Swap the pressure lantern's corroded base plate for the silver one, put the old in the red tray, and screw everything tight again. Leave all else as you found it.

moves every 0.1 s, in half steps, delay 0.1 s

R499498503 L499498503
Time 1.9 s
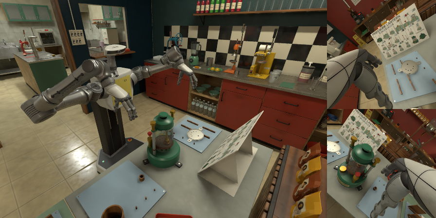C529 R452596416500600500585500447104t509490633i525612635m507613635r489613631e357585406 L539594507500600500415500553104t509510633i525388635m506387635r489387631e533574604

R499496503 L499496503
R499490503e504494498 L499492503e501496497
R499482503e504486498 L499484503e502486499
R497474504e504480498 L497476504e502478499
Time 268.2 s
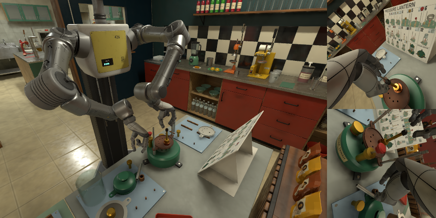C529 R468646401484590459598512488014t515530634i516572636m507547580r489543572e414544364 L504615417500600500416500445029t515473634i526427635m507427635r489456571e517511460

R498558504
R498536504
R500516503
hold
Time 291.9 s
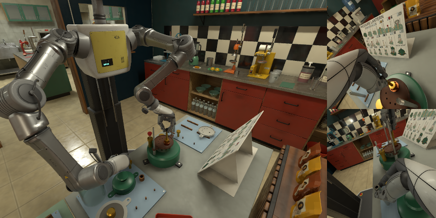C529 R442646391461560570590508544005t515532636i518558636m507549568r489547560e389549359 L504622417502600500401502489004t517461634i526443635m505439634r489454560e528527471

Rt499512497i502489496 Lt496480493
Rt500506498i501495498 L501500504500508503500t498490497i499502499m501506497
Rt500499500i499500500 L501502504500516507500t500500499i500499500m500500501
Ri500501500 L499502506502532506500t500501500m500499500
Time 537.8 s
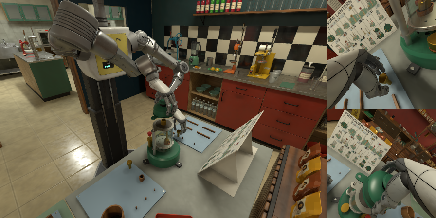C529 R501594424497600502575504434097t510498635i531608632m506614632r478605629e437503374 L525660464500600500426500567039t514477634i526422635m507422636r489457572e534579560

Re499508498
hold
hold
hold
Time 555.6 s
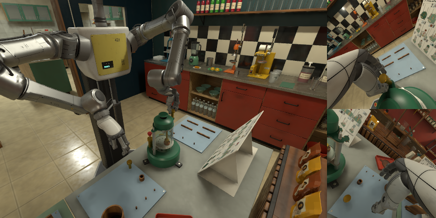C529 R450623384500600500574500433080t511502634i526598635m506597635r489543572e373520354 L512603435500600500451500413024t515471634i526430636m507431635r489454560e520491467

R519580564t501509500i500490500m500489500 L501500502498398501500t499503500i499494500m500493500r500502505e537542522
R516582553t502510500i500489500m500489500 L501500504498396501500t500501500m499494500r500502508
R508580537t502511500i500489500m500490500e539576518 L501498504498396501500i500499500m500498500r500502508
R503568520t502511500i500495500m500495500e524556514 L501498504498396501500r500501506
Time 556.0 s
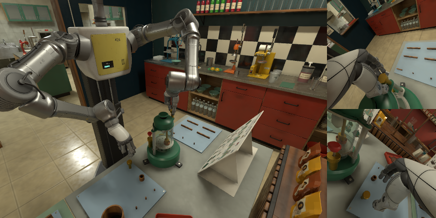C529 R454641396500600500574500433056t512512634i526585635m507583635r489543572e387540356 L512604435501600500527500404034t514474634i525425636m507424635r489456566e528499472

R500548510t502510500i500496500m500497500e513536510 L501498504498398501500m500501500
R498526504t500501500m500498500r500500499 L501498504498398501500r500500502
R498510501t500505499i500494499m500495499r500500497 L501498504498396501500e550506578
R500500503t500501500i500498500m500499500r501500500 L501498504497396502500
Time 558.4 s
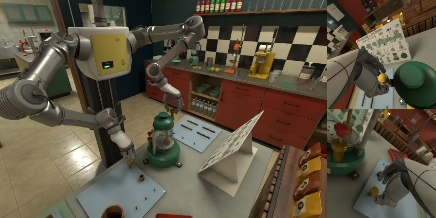C529 R454651398500600500574500433039t514523634i526578635m507578635r489543571e391549358 L512603436499600500403499524032t515474634i526426636m507425635r489457571e543506492

Lt501496500i500505500m500504500
Lt501495500i500506500m500505500
Li500506500m500505500
Lt501496500i499501499m500505500
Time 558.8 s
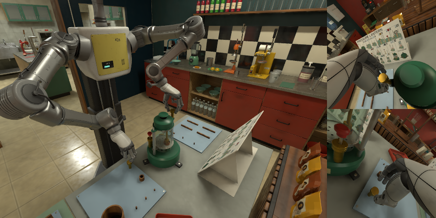C529 R454651398500600500574500433039t514523634i526578635m507578635r489543571e391549358 L512603435500600500403500525025t515470634i526429636m507429635r489457571e543506492

Lt501496500m500502500
Lt500497499i499505499m500501499
Lt500492498i499509499m500504498r500499498
Lt501490497i499511498m500506498r500500497
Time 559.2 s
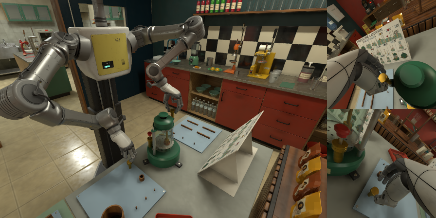C529 R454651398500600500574500433039t514523634i526578635m507578635r489543571e391549358 L512603436500600500403500525022t515468634i526430636m507430635r489457571e543506492

L500498503500512500500t501489497m500506498r500500497
L500498503500534500500t501487496m500506498r500500497
L500498503500562500500t500489497m500505498r500500497e523490550
L500498503498588501500t500489497r500500497e530482575
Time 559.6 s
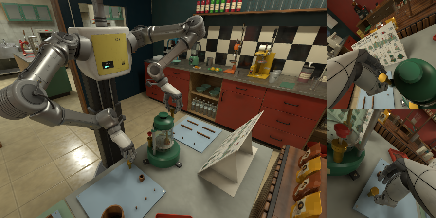C529 R454651398500600500575500433039t514523634i526578635m507578635r489543571e391549358 L512603435500600500409500542020t516468634i526432636m507431635r489456567e544505495

L501498504498602501500t500487496r500500497
L499498506498606501500t501485495i498509497m500506497r500499497e525480592
L500498503498608501500t501485495i498510497r500499497
L500498503498606501500t501485496r500499497
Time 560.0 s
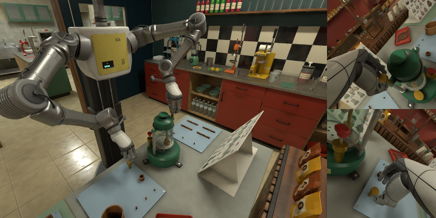C529 R454651398500600500574500433039t514523634i526578635m507578635r489543571e391549358 L512604436501600501464500593020t516467634i526432636m507431635r489456563e550501511

L500498503498606501500t500485496r500499498
L500498503500606503500t500485496
L500498503500606503500t500485496r500498499
L498498501500606503500t500485496e487494450
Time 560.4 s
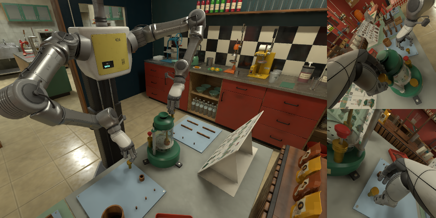C529 R454651398500600500574500433039t514523634i526578635m507578635r489543571e391549358 L513604436501600500543500591020t516467634i526432636m507431634r489455561e550496519

L498498501501606502500t500485496
L498498501503606500500t500485495e484520427
L498498501500606500500t500485495e485538428
L500498503500606500500t500485495i499509497e481546423
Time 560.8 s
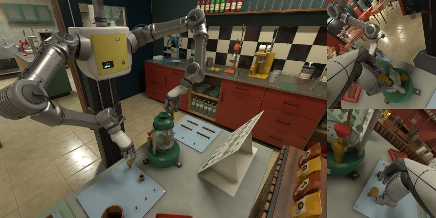C529 R454651398500600500574500433039t514523634i526578635m507578635r489543571e391549358 L513604435500600499598500521020t516468634i526432636m507432634r489453560e547498504

L500498503502606499500t500485495
L498498501503606498500t500485496
L498498501503606498500t500485496
L498498501502604499500t500485495
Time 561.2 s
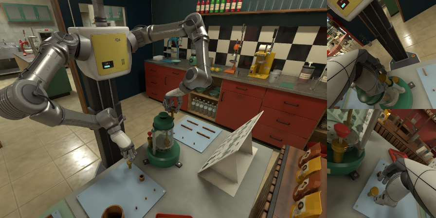C529 R454651398500600500574500433039t514523634i526578635m507578635r489543571e391549358 L513604435500600499588500452019t516468634i526433636m507432634r489453560e542502491

L497498502502604499500t500484495
L497498502500604497500t500484495
L497498502500606497500t500484496i498508498m500506499e444478440
L497498502500606497500t500484496
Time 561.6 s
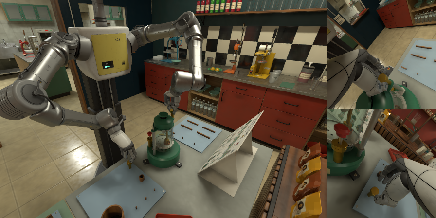C529 R454651398500600500574500433039t514523634i526578635m507578635r489543571e391549358 L513604435499600499517499401019t516468634i526433635m507432634r489453560e529500473

L497498502500606497500t500484495
L498498504499606498500t500484495
L498500504499606498500t500484495e461458479
L498498504499606498500t500484495
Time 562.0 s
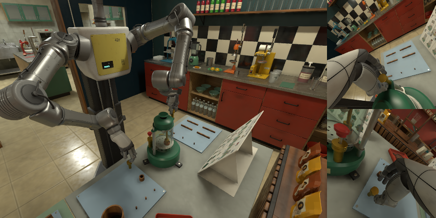C529 R454651398500600500574500433039t514523634i526578635m507578635r489543571e391549358 L513604435500600499448499414019t515468634i526433636m507432635r489453560e522494468

L497498502500578500500t500484495
L497498502500534500500t500484495
L498498504t500484495m499506497
Lt499487497i499507498m499505498
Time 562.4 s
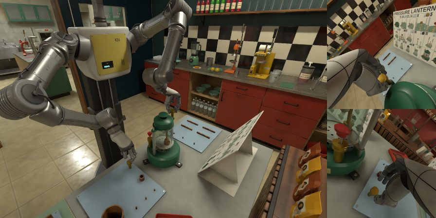C529 R454651398500600500574500433039t514523634i526578635m507578635r489543571e391549358 L513604435500600500416500446019t516468634i526433636m507432635r489453560e517487467

Lt499490497i499505498m500503498
R498506504 L498498504500494500500t500495499i499503499m500501500
R498520504 L498496504500486500500t500500499i499500500m501500500
R498528501 L498496504500468500500t500501500
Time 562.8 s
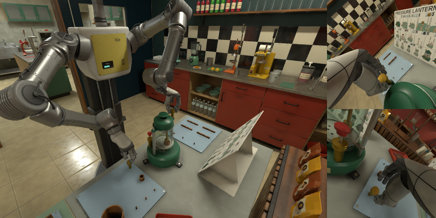C529 R454652398500600500574500433039t514523634i526578635m507578635r489543571e391550358 L512604435500600500418500443021t515469634i526432636m506431635r489453560e517487467

R498528501 L500498503500448500500i500499500m500500499
R498526501e505516506 L500500503498428501500t500501500m500499500
R501520502e506512505 L500500503498410501500t500501500i500499500
R501514504e504508502 L500500503500400500500t499504500i500496499m500495500r500501501
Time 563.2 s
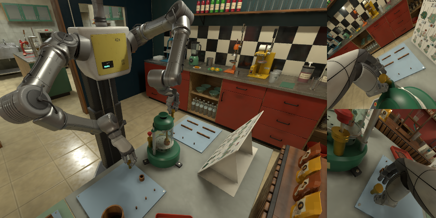C529 R454659397500600500575500433039t514523634i526578635m507578635r489543571e391554360 L512603435500600500451500413024t515470634i526430636m507430635r489453560e520492467

Re503504500 L502500503500398500500i499493499r500502505e536540523
L502498503498396501500t500502500r500503507
L501498504498396501500i500498500r500503507
L502500506498398501500i500501500r500501506
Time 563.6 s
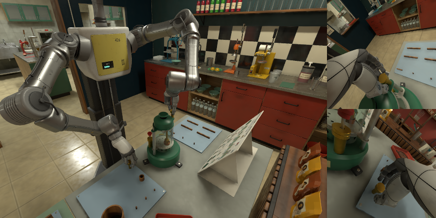C529 R454660398500600500575500433039t514523634i526578635m507578635r489543571e392556360 L512603435501600500527500404033t515474634i525424635m507425635r489456566e528500472

L502500506498398501500e550520558
L501498504497396502500
L501498504497396502500r500500501
L502500506498398501500r500500501e545500581
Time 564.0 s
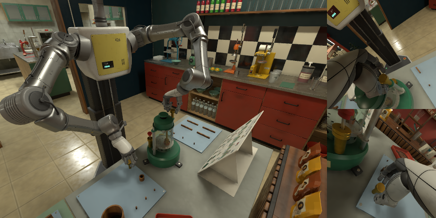C529 R454660398500600500575500433039t514523634i526578635m507578635r489543571e391556360 L513603435501600500587500451032t515474634i526425635m507425635r489456570e539503485

L501498504498396501500
R498498501 L498498504497396500500
L499498506496396501500
L499498506496398501500
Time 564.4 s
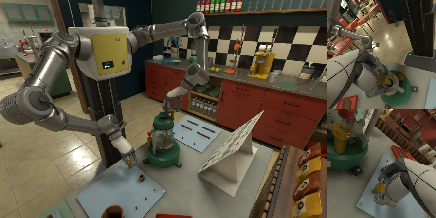C529 R454660398500600500575500433039t514523634i526578635m507578635r489543571e391556360 L513603435500600501593499537032t515473634i526425635m507425635r489456571e548500508

L498498504497396500500
L498498504497396500500
L497496502497396500500
L497496502497398500500
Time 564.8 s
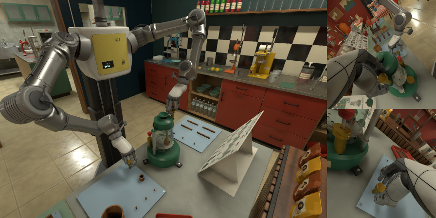C529 R454660398500600500575500433039t514523634i526578635m507578635r489543571e391556360 L513604436499600501547499588032t515473634i526425635m507425635r489456571e550496516

L496496501496398498500e499504488
L496498501498396497500e507538487
L496498505500396497500
L498500507500398497500
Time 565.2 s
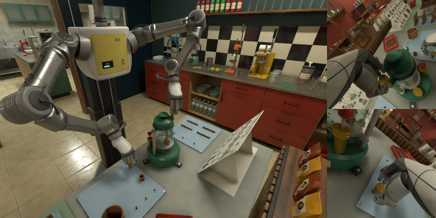C529 R454660398500600500575500433039t514523634i526578635m507578635r489543571e391556360 L513603435498600500471500596032t515473634i526425635m507425635r489456571e550497515

L497498502500398497500e477524414
L496498501502398496500
L496496501502398496500e461516404
L494496502502424496500
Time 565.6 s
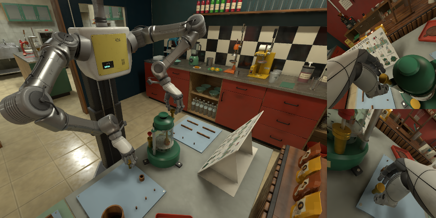C529 R454660398500600500574500433039t514523634i526578635m507578635r489543571e391556360 L513604436498600499412499547032t515473634i526425635m507425635r489456571e546503501

L495496504502466496500
hold
hold
Lt500501500
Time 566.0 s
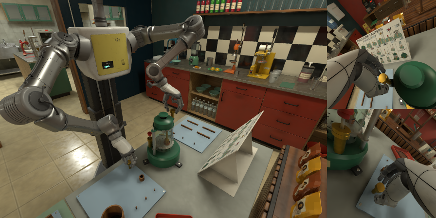C529 R454660398500600500575500433039t514523634i526578635m507578635r489543571e391556360 L512603436499600500403499524032t515473634i526425635m507425635r489456571e543505492

Lt500498500i500503500m500503500
Lt501497500i500505500m500504500
Lm500504500
Lt500497500i500505500m500504500
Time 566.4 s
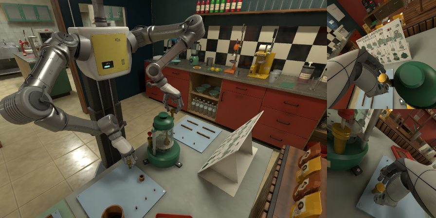C529 R454660398500600500575500433039t514523634i526578635m507578635r489543571e391556360 L512603436500600500403500524027t515472634i526428635m507428635r489456571e543505492

Lt500497500i500501500m500504500
Li500499500m500505500
Lt500500501i500499500m500499500
Lt500496499i499505499m500502499r500500499
Lt500492498i499507499m500504498r500500497
Lt500494498
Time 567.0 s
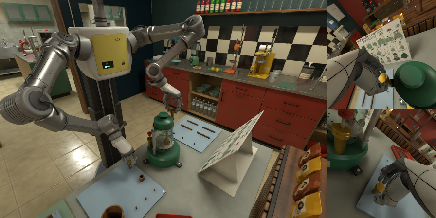C529 R454660398500600500575500433039t514523634i526578635m507578635r489543571e391556360 L512603436500600500403500524023t515469634i526430636m507430635r489456571e543505492

L498498501500514500500t500493498r500500497
L498498501500536500500t500491498i499506498m500505498r500500497
L498498504500562500500t500490497r500500497e523488550
L499498506500588500500t500490497r500500497
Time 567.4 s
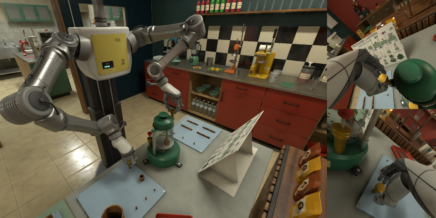C529 R454660398500600500575500433039t514523634i526578635m507578635r489543571e391556360 L512603435500600500409500542021t516468634i525431635m507431635r489456567e544504494

L501498504498602501500t500489497i499507498m500506498r500499497e530486591
L501498504498606501500t500487497r500499497
L500498503498608501500t501486496i499508498m499507497r500499497e518478579
L500498503500608503500t501486496
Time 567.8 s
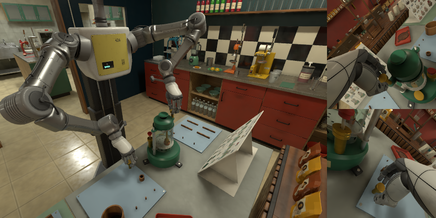C529 R454660398500600500574500433039t514523634i526578635m507578635r489543571e391556360 L512604435501600501463500593020t516468634i525431635m507431635r489455563e549501511

L500498503500606503500t501486496r500499498
L500498503500606503500t500486496
L500498503500606503500t500486496r500498499
L500498503500606503500t500486496
